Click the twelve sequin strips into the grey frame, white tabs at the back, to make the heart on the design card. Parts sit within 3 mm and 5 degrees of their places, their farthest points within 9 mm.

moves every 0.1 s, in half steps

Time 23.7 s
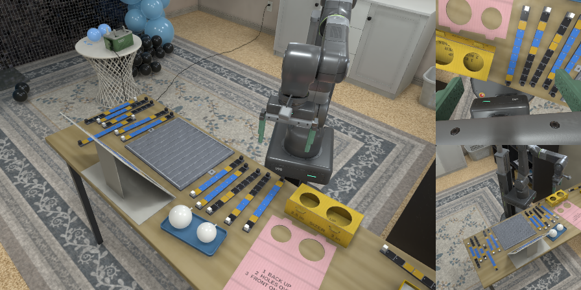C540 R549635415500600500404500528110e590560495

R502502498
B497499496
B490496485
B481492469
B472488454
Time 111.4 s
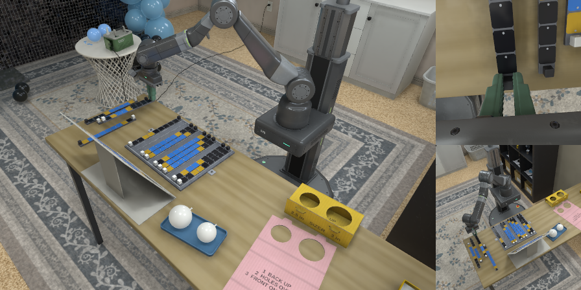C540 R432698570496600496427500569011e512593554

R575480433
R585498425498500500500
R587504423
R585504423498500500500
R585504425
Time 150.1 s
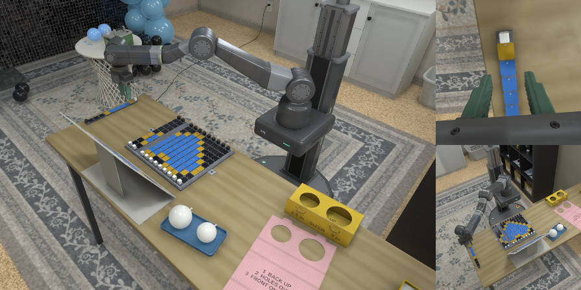C540 R401698572500600500573500431038e491625554

R524502524
R536508538
R540520544
R530532530502498500500
R514538514
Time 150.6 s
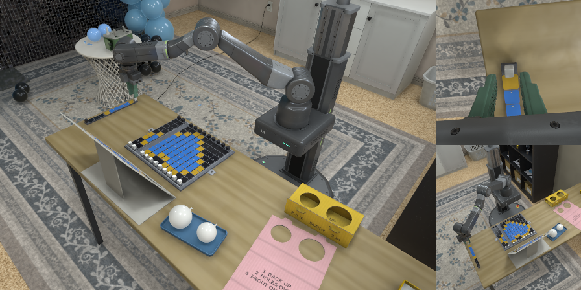C540 R409701580500600500573500432027e495618558

R504534500
R502522500
hold
hold
R502500500500500500473
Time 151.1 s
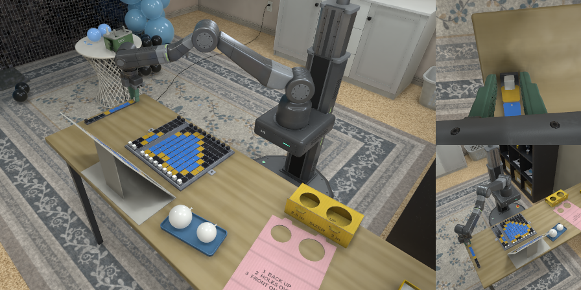C540 R409707580500600500573500432027e494620558

hold
hold
hold
hold
hold
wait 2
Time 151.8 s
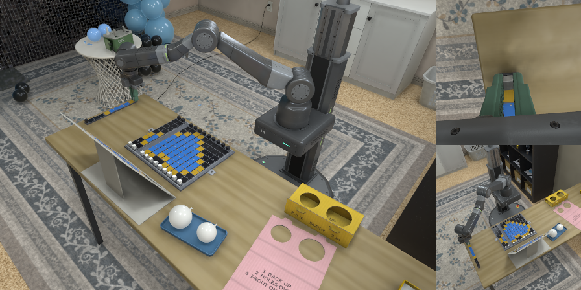C540 R409707580500600500573500432011e494620558

R504486500498500502500
R504470498
R502450490494492506500
R504442478488482510500
R508456468490472508500
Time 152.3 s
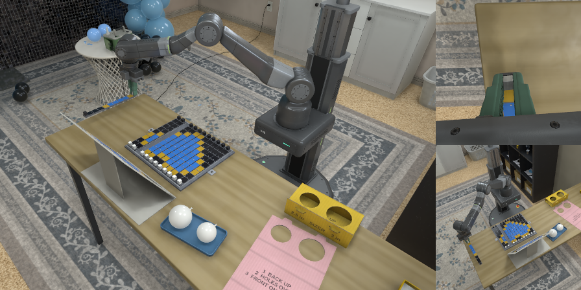C540 R409696577496600494579500439011e497613558

R510480460494464504500
R510498456498462502500
R512500458500462500500
R514498460500462500500
R514500458498460500500
